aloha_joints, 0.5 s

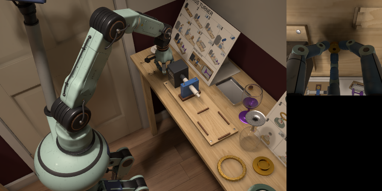R joints -21 28 95 -5 47 -38, 465 189 34, -1 0 -100, 47 88 0, 20, tips 0 -19 146, 17 9 146, -14 9 147. Torso joints 178. Base. Camera 30 -799 1101, 19 63 -75, 90 -42 -13
[-0.370, 0.489, 1.657, -0.083, 0.828, -0.656, 0.14, 0.000, -0.019, 0.146, 0.017, 0.009, 0.146, -0.014, 0.009, 0.147, 0.178, 0.000, 0.000, 0.000]

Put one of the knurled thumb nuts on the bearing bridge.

[-0.352, 0.172, 1.855, -0.083, 0.807, -0.931, 0.03, 0.000, -0.011, 0.143, 0.008, 0.004, 0.142, -0.005, 0.003, 0.142, 0.178, 0.000, 0.000, 0.000]
